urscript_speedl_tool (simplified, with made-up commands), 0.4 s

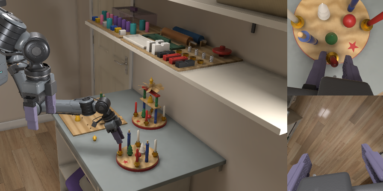R -277 460 853, 0 100 0, -23 0 -97, 94. L -87 920 1488, 43 90 -7, -16 0 -99, 32. Base. Camera 1043, 2 41 91, 100 -4 0

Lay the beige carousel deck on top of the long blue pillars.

right: speedl(in_tool([0.000, 0.000, 0.000, 0.00, 0.00, 0.00]), a=5)
right: rq_move(0)
left: speedl(in_tool([-0.005, -0.072, -0.105, 0.07, -0.01, -0.08]), a=5)
left: rq_move(62)
set_base([0.000, 0.000, 0.000])
